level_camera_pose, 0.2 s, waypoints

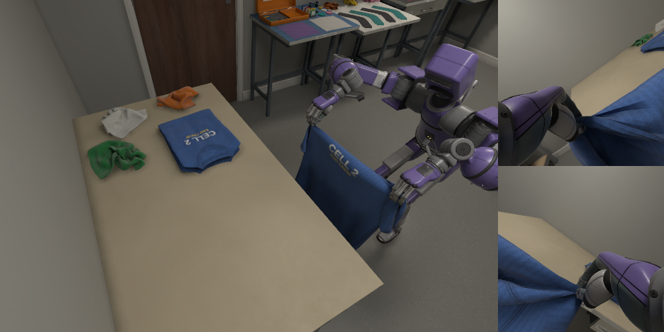R 286 738 945, -29 94 -16, -83 -33 -45, 0, tips 15 46 121, 19 58 125, 5 59 126, -13 53 122. L 492 737 570, -29 94 -16, 83 34 45, 0, tips 14 -46 121, 16 -60 126, 3 -57 124, -13 -53 122. Base. Camera 1697, 1 73 69, 100 -2 0
R571684486471594484417467455000t500500500i500500500m500500500r500500500 L623684392471594484583534545000t500500500i500500500m500500500r500500500 B500500500

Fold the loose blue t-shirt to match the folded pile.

R568685485469594483418465455000t504526486i500479490m500487494 L620685391469593483582535545001t505473484i504524490m501508496r500499500 B501500500
